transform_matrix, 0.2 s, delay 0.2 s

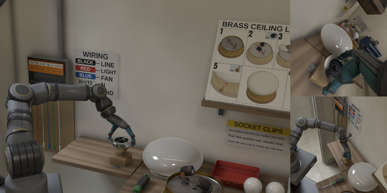R 429 284 97, 1 0 -100, 74 -67 0, 81, tips 13 -16 101, 17 94 101, 3 95 102. Base. Camera 89 -1191 800, 27 91 -32, 96 -27 3
matrix: 0.674 0.739 0.006 0.429 0.739 -0.674 0.005 0.284 0.008 0.001 -1.000 0.097; gripper: 0.081; thumb: 0.013 -0.016 0.101; index: 0.017 0.094 0.101; middle: 0.003 0.095 0.102
base: 0.000 0.000 0.000

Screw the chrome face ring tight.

matrix: 0.673 0.737 0.059 0.442 0.739 -0.671 -0.054 0.284 0.000 0.081 -0.997 0.099; thumb: 0.013 -0.017 0.100; index: 0.018 0.095 0.101
